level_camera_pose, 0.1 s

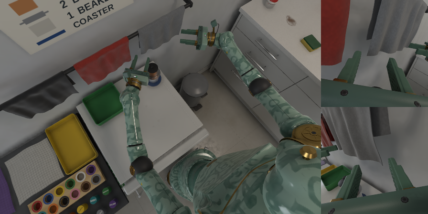R 117 704 602, -99 0 12, 12 1 99, 49. L -84 693 459, 23 0 97, 97 -1 -23, 48. Base. Camera 1795, 0 95 31, 100 0 0
R529676400401500512512501599049 L479673365523500597597499477048 B500500500

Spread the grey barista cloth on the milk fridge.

R526676401400501509509500600049 L480673368527499596596499473048
